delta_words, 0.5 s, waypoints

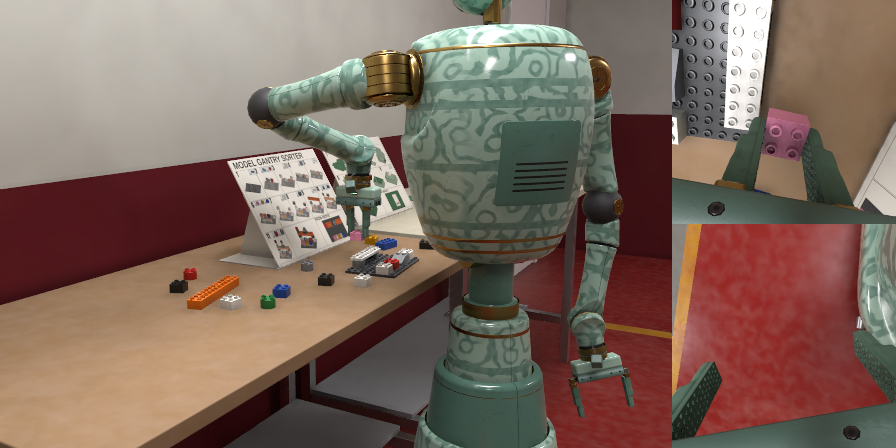R 651 763 1584, 21 96 -20, -98 21 -1, 110. L 56 368 1790, 0 100 0, -88 0 48, 30. Base. Camera 1301, 0 19 98, 100 1 0

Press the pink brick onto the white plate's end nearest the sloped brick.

R right 0 L right 38 up 7 near 13 tipnear 1 ccw 4 close 13 B500500500
